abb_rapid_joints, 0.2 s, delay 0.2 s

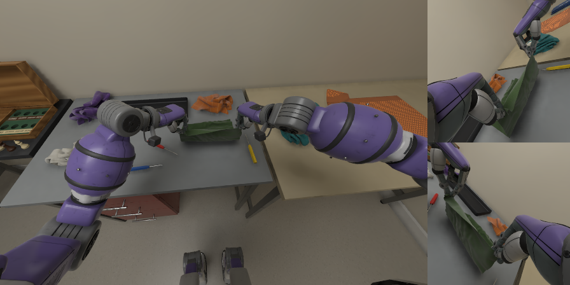R joints 68 59 -63 124 33 -53 46, 486 -135 942, 19 9 -98, 89 41 21, 0, tips 15 48 122, 25 50 126, 5 36 119, -10 43 56. L joints 41 24 -20 119 39 -76 -5, 488 77 943, 16 -13 -98, -75 63 -21, 0, tips 15 -42 123, 17 -54 124, 7 -45 63, -10 -43 56. Torso joints 465. Base. Head -5 55. Camera 142 -6 1341, 57 -5 -82, -9 -100 0
T_ROB_R: MoveAbsJ [67.8,58.7,-63.3,124.3,32.6,-53.1,45.9], vmax, fine, tool0;
T_ROB_R: g_MoveTo 0.0;
T_ROB_R: Set_thumb [14.8,48.3,122.3];
T_ROB_R: Set_index [24.6,50.1,125.7];
T_ROB_R: Set_middle [4.8,36.1,118.9];
T_ROB_R: Set_ring [-10.0,43.1,55.7];
T_ROB_L: MoveAbsJ [40.7,23.7,-19.9,119.0,38.8,-75.9,-4.6], vmax, fine, tool0;
T_ROB_L: g_MoveTo 0.0;
T_ROB_L: Set_thumb [15.5,-41.7,122.8];
T_ROB_L: Set_index [16.9,-53.8,124.1];
T_ROB_L: Set_middle [6.8,-44.7,62.9];
T_ROB_L: Set_ring [-9.8,-42.7,55.5];
Set_torso [464.7];
Set_base [0.0,0.0,0.0];
Set_head [-4.9,54.9];

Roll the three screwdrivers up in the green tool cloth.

T_ROB_R: MoveAbsJ [62.0,60.1,-64.7,128.1,27.0,-54.2,49.4], vmax, fine, tool0;
T_ROB_R: Set_thumb [18.3,69.8,110.9];
T_ROB_R: Set_index [18.7,33.3,118.0];
T_ROB_R: Set_middle [4.3,33.7,117.1];
T_ROB_R: Set_ring [-10.0,43.2,55.6];
T_ROB_L: MoveAbsJ [33.3,24.8,-20.9,123.3,35.4,-75.5,-3.5], vmax, fine, tool0;
T_ROB_L: Set_thumb [18.1,-64.8,111.6];
T_ROB_L: Set_index [21.0,-30.9,112.2];
T_ROB_L: Set_middle [6.7,-44.5,63.1];
T_ROB_L: Set_ring [-9.8,-42.7,55.4];
